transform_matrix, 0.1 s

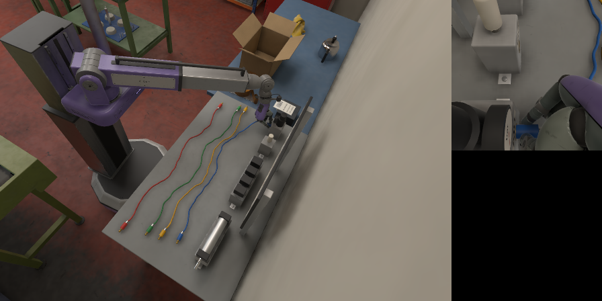R 802 318 61, 62 21 -75, -37 -77 -52, 0, tips 9 45 118, 15 68 123, 7 33 70, -8 29 64, -17 31 57. Base. Camera 811 -567 1126, -13 50 -86, 91 40 10
matrix: 0.693 -0.366 0.621 0.802 -0.599 -0.772 0.213 0.318 0.402 -0.519 -0.755 0.061; gripper: 0.000; thumb: 0.009 0.045 0.118; index: 0.015 0.068 0.123; middle: 0.007 0.033 0.070; ring: -0.008 0.029 0.064; little: -0.017 0.031 0.057
base: 0.000 0.000 0.000

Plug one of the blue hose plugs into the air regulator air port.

matrix: 0.700 -0.338 0.630 0.804 -0.582 -0.780 0.228 0.319 0.414 -0.526 -0.743 0.060; thumb: 0.020 0.075 0.097; index: 0.026 0.019 0.098; middle: 0.007 0.033 0.069; ring: -0.008 0.029 0.062
